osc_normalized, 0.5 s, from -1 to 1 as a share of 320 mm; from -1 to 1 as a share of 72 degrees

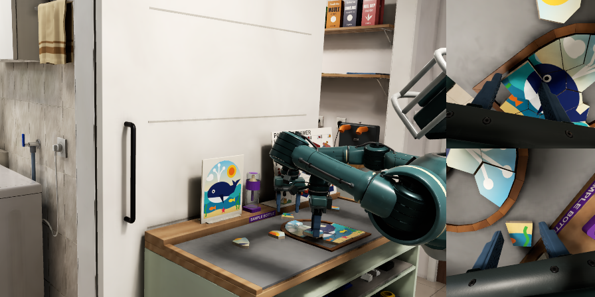R 625 -127 49, 1 -1 -100, 73 68 0, 59. L 420 -1 49, 0 0 -100, 61 -79 0, 61. Base. Camera -336 1215 520, 69 -71 -15, -71 -70 4

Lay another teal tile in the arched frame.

[0.001, -0.003, -0.022, 0.000, 0.000, 0.000, -0.07, -0.003, 0.004, -0.023, -0.001, -0.001, 0.002, -0.03, 0.000, 0.000, 0.000]
